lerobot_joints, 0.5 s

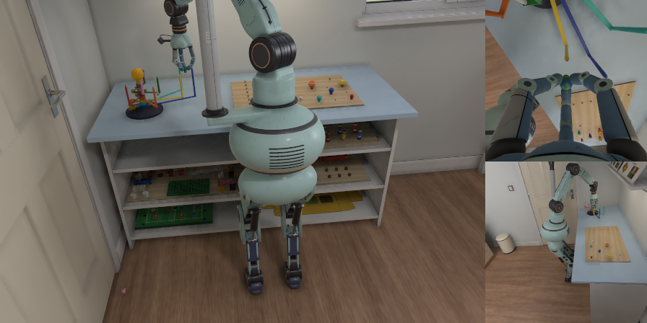R joints -38 27 100 -6 48 90, 394 306 976, 0 -1 -100, 67 -74 1, 14, tips 0 -14 146, 13 7 146, -14 8 146. Torso joints 291. Base. Camera -1275 254 1536, 84 -9 -54, -14 -99 -5
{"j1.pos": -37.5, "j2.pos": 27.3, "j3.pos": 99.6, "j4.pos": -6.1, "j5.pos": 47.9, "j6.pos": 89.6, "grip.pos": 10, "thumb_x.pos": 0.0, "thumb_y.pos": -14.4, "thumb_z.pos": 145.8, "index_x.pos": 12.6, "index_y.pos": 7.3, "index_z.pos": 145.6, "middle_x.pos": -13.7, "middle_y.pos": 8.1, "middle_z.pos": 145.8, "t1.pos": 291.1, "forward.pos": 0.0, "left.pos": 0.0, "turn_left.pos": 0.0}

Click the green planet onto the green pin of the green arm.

{"j1.pos": -46.6, "j2.pos": 35.1, "j3.pos": 82.8, "j4.pos": -5.7, "j5.pos": 57.5, "j6.pos": 97.9, "grip.pos": 0, "thumb_x.pos": 0.0, "thumb_y.pos": 5.0, "thumb_z.pos": 134.5, "index_x.pos": -9.9, "index_y.pos": -6.1, "index_z.pos": 129.2, "middle_x.pos": 11.1, "middle_y.pos": -6.9, "middle_z.pos": 128.0, "t1.pos": 291.1, "forward.pos": 0.0, "left.pos": 0.0, "turn_left.pos": 0.0}
